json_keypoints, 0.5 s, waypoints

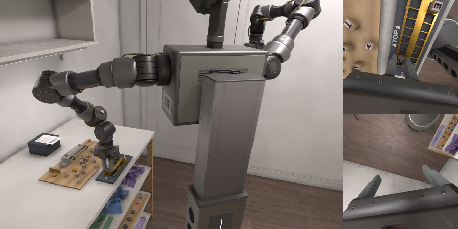R 419 -447 491, 0 0 -100, 0 100 0, 110. L 234 414 32, 0 0 -100, -52 -86 0, 21. Base. Camera -763 423 742, 87 -29 -39, -29 -95 4
{"right": {"points": [419.1, -446.9, 611.0, 419.0, -511.9, 491.0, 419.0, -381.9, 491.0]}, "left": {"points": [233.9, 414.0, 151.7, 223.0, 396.0, 31.8, 244.3, 431.3, 31.6]}, "base": [0.0, 0.0, 0.000]}

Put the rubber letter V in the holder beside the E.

{"left": {"points": [237.4, 418.9, 183.2, 227.6, 400.2, 63.3, 246.4, 436.9, 63.1]}}
